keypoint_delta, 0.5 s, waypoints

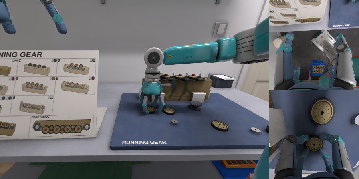R 70 248 420, 0 100 0, -63 0 -78, 43, tips 0 -28 123, 28 0 123, 0 29 123, -28 0 123. L -193 -35 190, 0 100 0, 73 0 68, 126, tips 0 73 123, 73 0 123, 0 -73 123, -73 0 123. Base. Head -43 21. Camera 1077, 0 36 93, 100 0 0

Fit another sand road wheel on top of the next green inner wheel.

R503475503491500486509500510t500510497i486500495m500486495r514500495 L500500500 B500500500
